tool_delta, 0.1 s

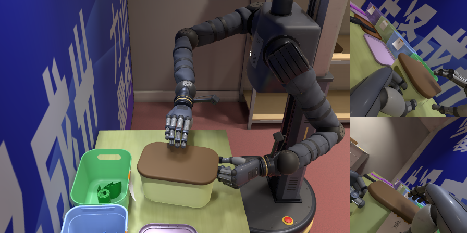R 26 687 856, -10 72 -69, -9 -69 -71, 86, tips 15 -4 124, 21 97 125, 4 97 125, -13 98 122, -27 98 105. L 118 728 821, -88 11 47, 47 0 88, 3, tips 15 -32 124, 16 -57 126, 6 -43 71, -10 -40 63, -21 -39 57. Camera 814, 0 56 83, 100 -1 0

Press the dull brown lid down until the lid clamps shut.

R499496507502501500507t500496500i500503500m500503500r500503500l500503499 L500500500500500500497t500498499i501502500m500500500r500500500l501500501
